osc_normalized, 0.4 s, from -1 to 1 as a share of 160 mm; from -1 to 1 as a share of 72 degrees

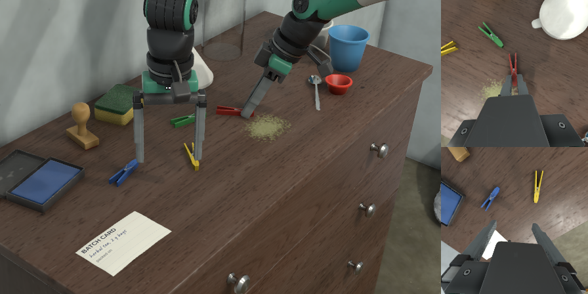R 336 -14 851, 2 1 -100, -77 63 -1, 80. L 62 -76 795, 24 -34 -91, -81 -58 0, 11. Base. Camera 1001 659 1490, -64 -54 -55, -67 74 5

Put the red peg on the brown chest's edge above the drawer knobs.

[0.000, 0.000, 0.000, 0.000, 0.000, 0.000, -1.00, 0.126, 0.130, 0.201, 0.000, 0.000, 0.041, 0.79, 0.000, 0.000, 0.000]
